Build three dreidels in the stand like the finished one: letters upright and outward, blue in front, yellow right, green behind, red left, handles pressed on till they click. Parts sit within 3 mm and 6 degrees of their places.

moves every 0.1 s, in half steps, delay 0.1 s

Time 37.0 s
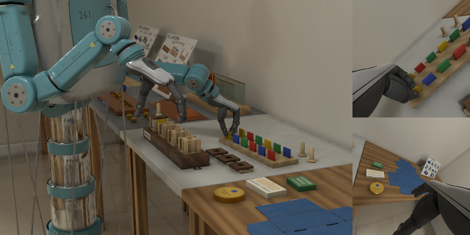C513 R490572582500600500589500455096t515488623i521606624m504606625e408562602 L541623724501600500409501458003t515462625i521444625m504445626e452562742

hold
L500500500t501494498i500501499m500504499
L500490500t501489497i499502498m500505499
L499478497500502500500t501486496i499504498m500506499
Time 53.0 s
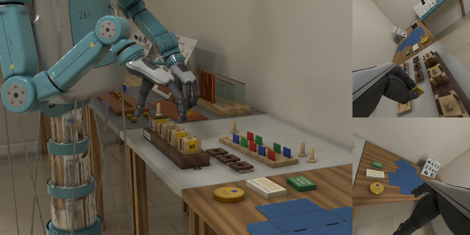C513 R490572582500600500589500455096t515488623i521606624m504606625e408562602 L504597719503600498440503580001t515462624i521447626m504446625e460514795

L455522491499536502500
L478524495499518502500
L491516500499508502500
Lt502490497m500504498
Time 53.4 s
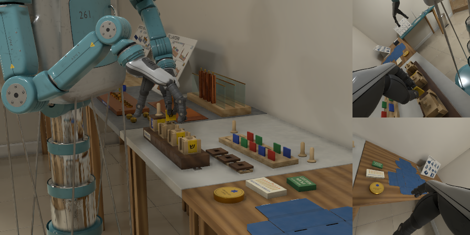C513 R490572582500600500589500455096t515488623i521606624m504606625e408562602 L493601716502600496466504594001t515462624i521447626m504446625e469510795

hold
hold
L502502501500498500500
L502504501498494499500
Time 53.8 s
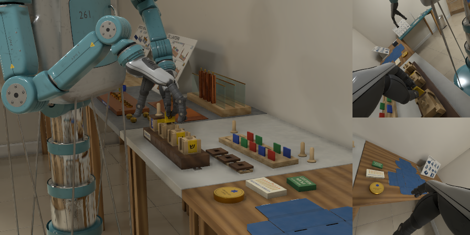C513 R490572582500600500589500455096t515488623i521606624m504606625e408562602 L493602716501600496467504594001t515462624i521447626m504446625e470509795

L502506501
L500508500498498499500
L500508500
L500508500
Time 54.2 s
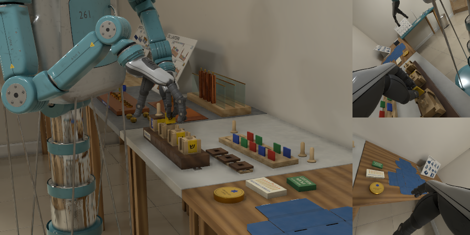C513 R490572582500600500589500455096t515488623i521606624m504606625e408562602 L493603717502600495465505593001t515462624i521447626m504446625e468511795

L500508500
L500510500
L500508500
L500508500
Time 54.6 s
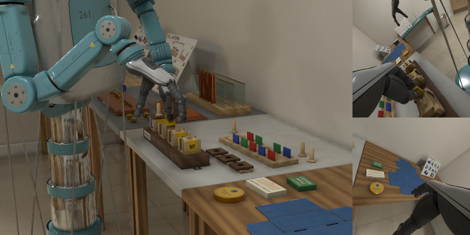C513 R490572582500600500589500455096t515488623i521606624m504606625e408562602 L493605716502600495465505593001t515462624i521447626m504446625e468512794

L500508500
hold
hold
hold
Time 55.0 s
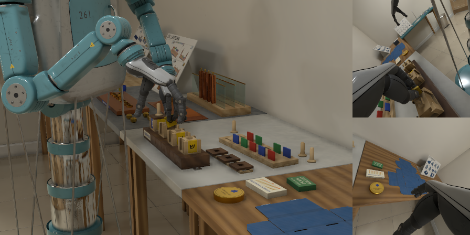C513 R490572582500600500589500455096t515488623i521606624m504606625e408562602 L493606716502600495465505593001t516462624i521447626m504446625e468513794

L500492500
L500484500
L500482500
L500486500
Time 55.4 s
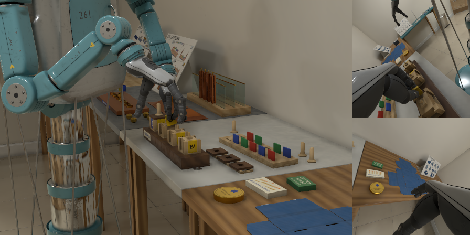C513 R490572582500600500589500455096t515488623i521606624m504606625e408562602 L493604716502600495465505593001t516462624i521447626m504446625e468512795

L500492500
L500496500
hold
hold
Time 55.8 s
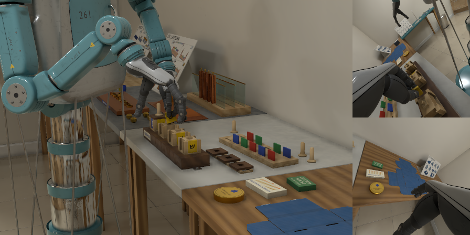C513 R490572582500600500589500455096t515488623i521606624m504606625e408562602 L493603716502600495465505593001t516462624i521447626m504446625e468511795

hold
L503500499501494512500t500489496
L506500496503488524500
L509500496505484530500
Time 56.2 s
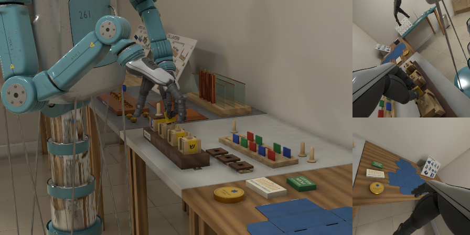C513 R490572582500600500589500455096t515488623i521606624m504606625e408562602 L493603716497600495462503592001t516462624i521447626m504446625e469510795

L508500497504486527500
L504500500503492515500
L502500501502496505500
hold
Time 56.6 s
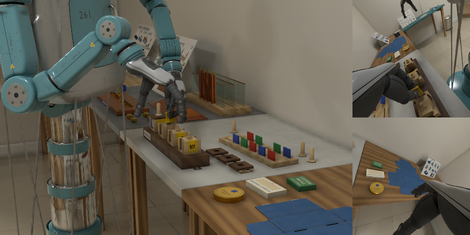C513 R490572582500600500589500455096t515488623i521606624m504606625e408562602 L494603716482598498455494589001t515462624i521447626m504446625e478508793

hold
L497500501496504495500
L496500503488508492500
L495500504488512489500
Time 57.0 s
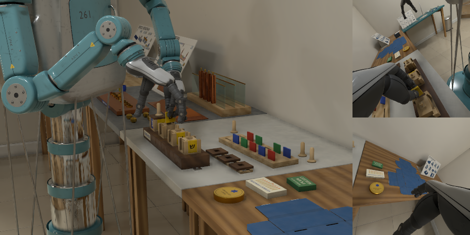C513 R490572582500600500589500455096t515488623i521606624m504606625e408562602 L493603716484599496456497590001t515462624i521447626m504446625e478508793

L495500504488510489500
L496500503492506494500
hold
hold
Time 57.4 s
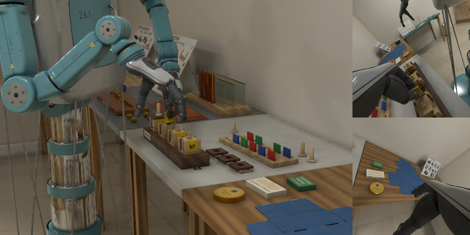C513 R490572582500600500589500455096t515488623i521606624m504606625e408562602 L493603717489599489461506592001t515462624i521447626m504446625e477506794

hold
L501502498
L501506498
L500508500
L500508500
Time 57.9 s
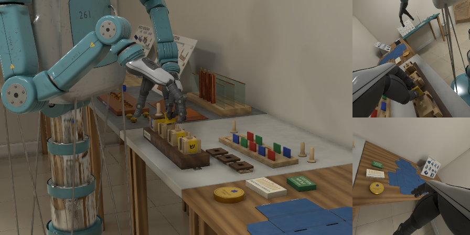C513 R490572582500600500589500455096t515488623i521606624m504606625e408562602 L493603716489599489461505592001t515462624i521447626m504446625e478507793

L500510500
L500512500
L500510500
L500510500
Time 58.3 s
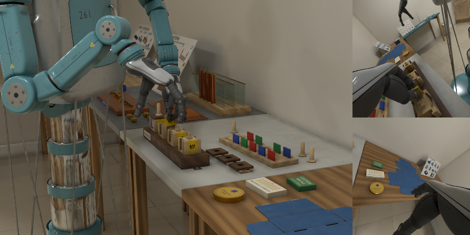C513 R490572582500600500589500455096t515488623i521606624m504606625e408562602 L493606716489599489461506592001t515462624i521447626m504446625e477508793

hold
hold
hold
Lt500492497i500506498
